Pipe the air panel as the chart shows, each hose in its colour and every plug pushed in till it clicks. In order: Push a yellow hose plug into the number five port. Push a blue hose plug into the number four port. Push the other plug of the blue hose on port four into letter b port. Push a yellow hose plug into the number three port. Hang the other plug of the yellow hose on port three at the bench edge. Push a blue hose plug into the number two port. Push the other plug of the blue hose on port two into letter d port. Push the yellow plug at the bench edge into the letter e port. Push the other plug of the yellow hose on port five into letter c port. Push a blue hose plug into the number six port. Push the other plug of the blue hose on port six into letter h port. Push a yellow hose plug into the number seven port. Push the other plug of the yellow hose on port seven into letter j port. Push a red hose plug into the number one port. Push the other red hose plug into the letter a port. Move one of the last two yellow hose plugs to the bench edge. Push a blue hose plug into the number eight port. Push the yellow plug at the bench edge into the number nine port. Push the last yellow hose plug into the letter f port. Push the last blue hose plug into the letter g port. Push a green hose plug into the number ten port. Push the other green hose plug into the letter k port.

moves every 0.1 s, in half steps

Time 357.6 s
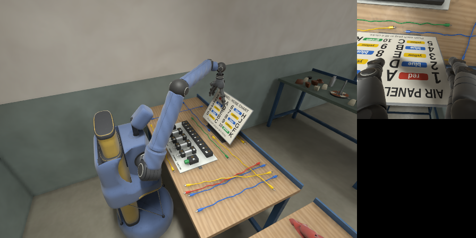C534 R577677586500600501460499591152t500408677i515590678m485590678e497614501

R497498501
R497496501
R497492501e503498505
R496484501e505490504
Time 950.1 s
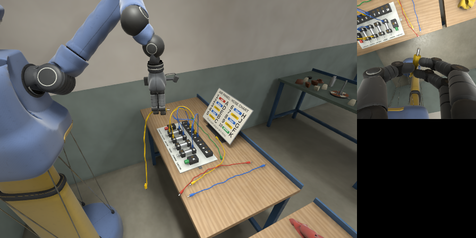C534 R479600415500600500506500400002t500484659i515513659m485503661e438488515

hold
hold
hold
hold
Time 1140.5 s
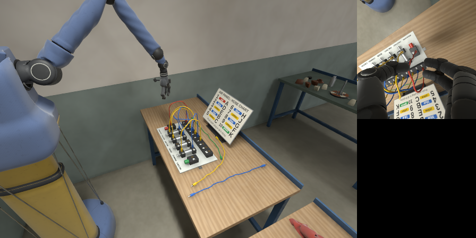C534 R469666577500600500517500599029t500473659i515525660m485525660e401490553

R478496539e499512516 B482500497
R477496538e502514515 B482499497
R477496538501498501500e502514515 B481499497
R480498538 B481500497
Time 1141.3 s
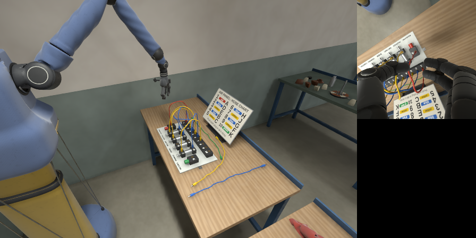C534 R469666576500600500517500599029t500473659i515525660m485525660e404490542

R479496540 B482500497
R479496540 B482500497
R479496537e499518520 B481499497
R479496537500498500500 B481499497
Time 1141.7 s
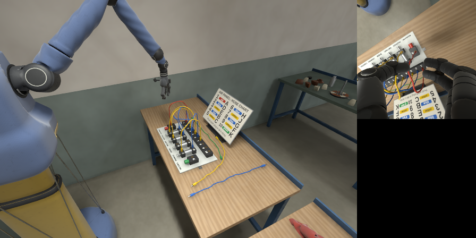C534 R469666577500600500517500599029t500473659i515525660m485525660e406491536

R479498537 B482499497
R479498537 B482500497
R479496537501498498500 B482500498
R477496536e496518520 B482499498
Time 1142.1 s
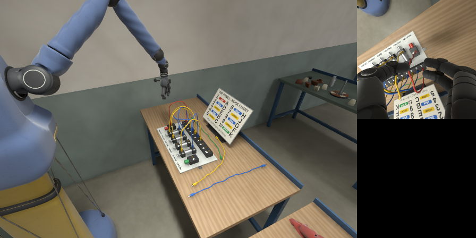C534 R469666576500600500517500599029t500473659i515525660m485525660e408492531

R477494536e496518523 B483499497
R479498537e500520521 B483500497
R482498534e503520518 B483500497
R479496535502498501500e502520517 B483499497
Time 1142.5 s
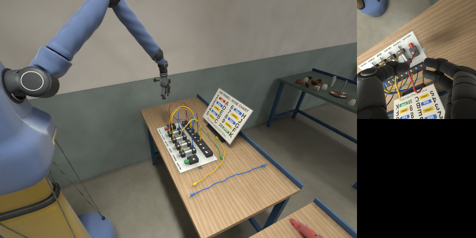C534 R469666577500600500517500599029t500473659i515525660m485525660e409493527

R480494533 B484499498
R480496533 B484499498
R482498532 B484500497
R482496532 B484500497
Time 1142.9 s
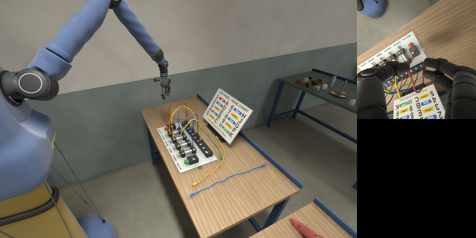C534 R469666577500600500517500599029t500473659i515525660m485525660e411494522

R480496530500498500500e497522523 B485500498
R480496530e494520523 B485499498
R482498529e498522522 B486499498
R485496529 B486500498
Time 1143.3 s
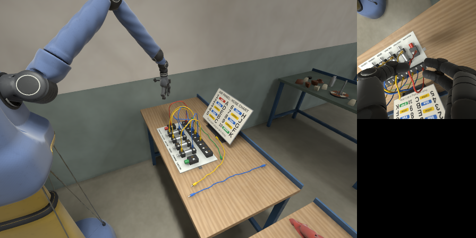C534 R469666576500600500517500599029t500473659i515525660m485525660e412496519

R485496529 B486500498
R484494526 B487499498
R484496523501498498500 B488499498
R486498524 B488500498
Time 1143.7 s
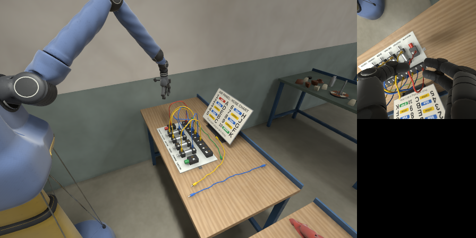C534 R469666576500600500517500599029t500473659i515525660m485525660e413497515

R484498523e497522520 B488500498
R485494522e498520519 B489500498
R487494520e502520517 B489500498
R488496518e506522515 B490500499
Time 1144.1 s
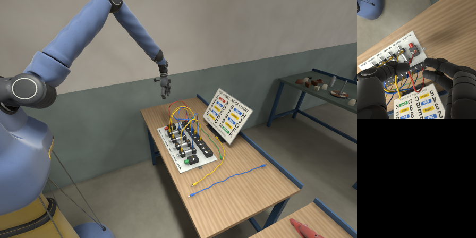C534 R469666576501600500517500599029t500473659i515525660m485525660e414498512

R488498516e503522515 B491499499
R489498517 B491499498
R491496518500498500500 B491500498
R490496515 B492500499
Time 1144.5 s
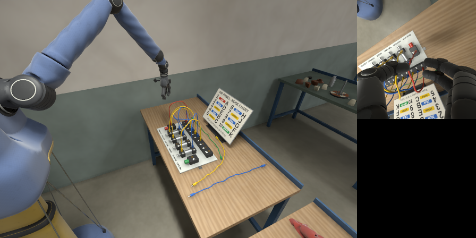C534 R470666576500600500517500599029t500473659i515525660m485525660e415499510

R489494511 B493500499
R489496511 B494500499
R491496511 B494500499
R493496509 B494499499
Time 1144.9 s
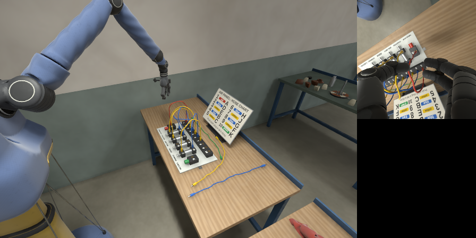C534 R469666576500600500517500599029t500473659i515525660m485525660e415500508

R495496506 B495500500
R495498504 B496500500
R494496505 B496500499
R494496505
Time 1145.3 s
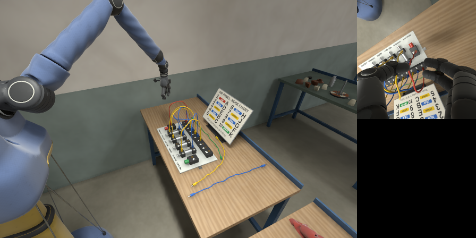C534 R469666576500600500517500599029t500473659i515525660m485525660e416500507

R496496502 B498500500
R494496501e503516512
Re501516511 B499500500
R498496499
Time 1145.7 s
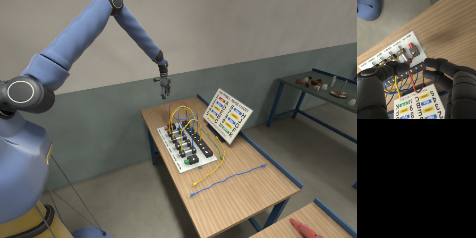C534 R469666576500600500517500599029t500473659i515525660m485525660e415500507

hold
hold
R498496496
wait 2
R480496490500498500500e514506495
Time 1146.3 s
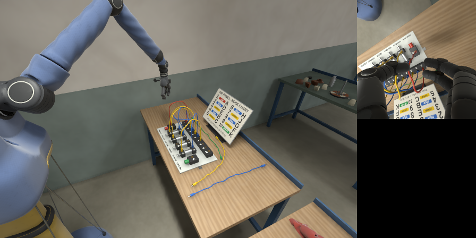C534 R469666576500600500517500599029t500473659i515525660m485525660e415501507

R459496481500496500500e521498483
R434496471500488500500e529490469
R415500462500480500500e538490461
R396504455500470500500e548492454
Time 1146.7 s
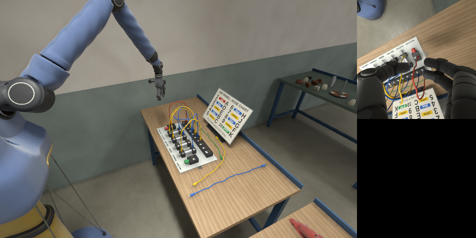C534 R460666573500600500511500599029t500473659i515525660m485525660e420496499

R382508449500464500500e558504451
R378514446497458500500e565518455
R380516445497452500500e557526468
R383518445497450500500e531520489
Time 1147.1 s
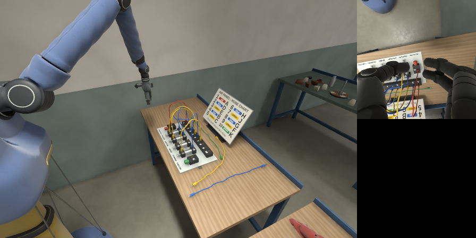C534 R433669561500600500479500598029t500473659i515525660m485525660e432496488

R385520446499450502500e505512506
R383524445499448502500e510522510
R384524443499448502500e502522520
R386526442499450502500e488518531
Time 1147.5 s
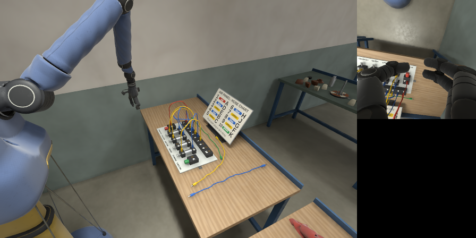C534 R409675550500600500445500584029t500473659i515525660m485525660e432498489

R386528442500454500500e501534531
R384530441500456500500e502542537
R388530442499460502500e480532548
R401526448499468502500e476530550
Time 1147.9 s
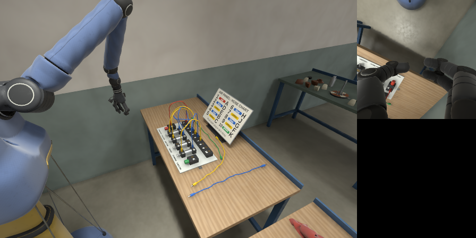C534 R386681539501600500421501562029t500473659i515525660m485525660e428502498

R413524455499478502500e503548535
R439516465500488503500e513546523
R460512474500494503500e504528518
R478504486e499512512
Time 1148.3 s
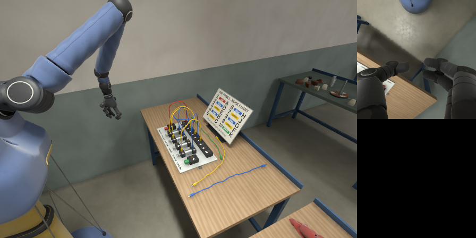C534 R372686532500600500415500553029t500473659i515525660m485525660e427509504

Re502510504
hold
hold
hold
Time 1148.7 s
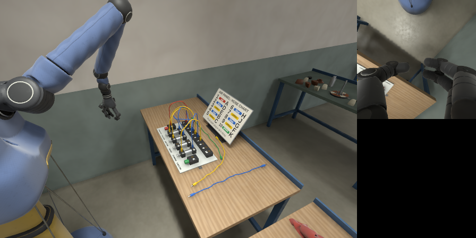C534 R371686531500600500415500553029t500473659i515525660m485525660e426509505

hold
hold
R500496497
hold
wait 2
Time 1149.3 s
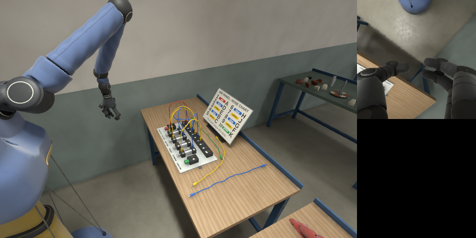C534 R372686531500600500415500553029t500473659i515525660m485525660e427509505

R512498484
R532500469
R555500452500502500500
R571500441500504500500
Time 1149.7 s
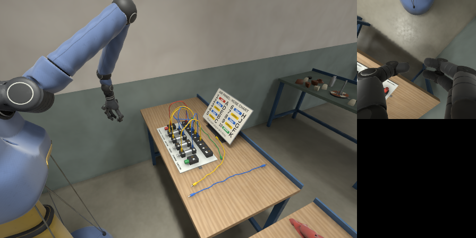C534 R380687525500600500415500553029t500473659i515525660m485525660e434510499

R583504428500506500500e563498432
R592506420501506498500e548484431
R598504416500506497500e545480426
R600504416498508499500e545484419
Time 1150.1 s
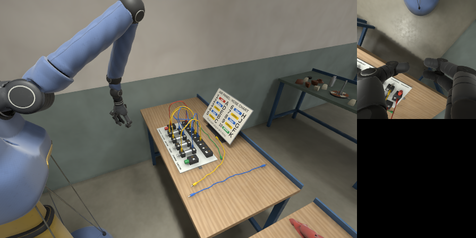C534 R400688509499600500418499557029t500473659i515525660m485525660e445507483

R605506414498508499500e538482421
R609510412500510497500e529480429
R610510411500510497500e521480438
R610510411498510499500e516480447
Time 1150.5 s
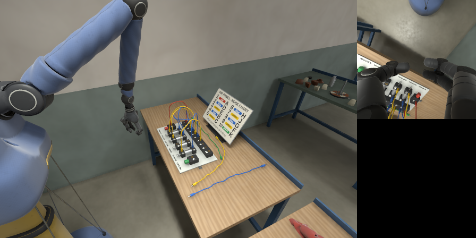C534 R423691491500600500422499563029t500473659i515525660m485525660e452502467

R610512413498510499500e514486453
R612514415500512497500e515494461
R612516414501512498500e516500467
R612516414500510500500
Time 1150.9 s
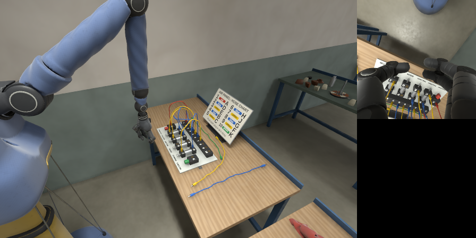C534 R446694474500600501427499569029t500473659i515525660m485525660e454499458

R612518417498510499500
R612520417498512499500
R612524420500512497500
R613526423501510498500
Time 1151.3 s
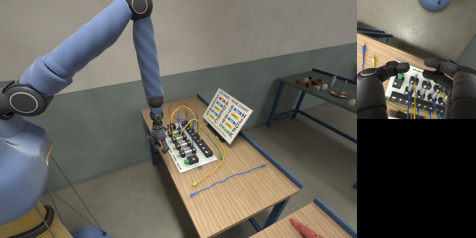C534 R470700457500600500433500574029t500473659i515525660m485525660e459502452

R614528424501510498500e533548493
R615532427500510500500
R617536431498508499500
R617542437500508497500
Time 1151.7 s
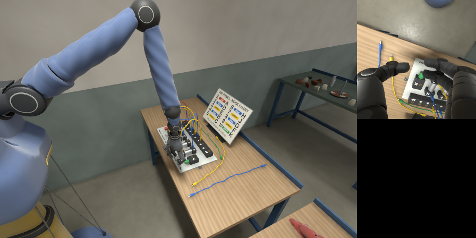C534 R495707443499600500438499578029t500473659i515525660m485525660e465512450

R616550445500508497500
R615558453500508497500
R602560470500506497500
R584558486501504498500
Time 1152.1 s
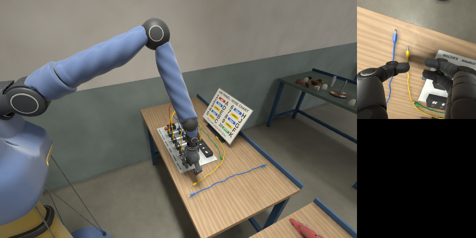C534 R518720435499600500442499581029t500473659i515525660m485525660e474529449

R558546500e524580511
R538534507500502497500e515564517
R518520506
hold
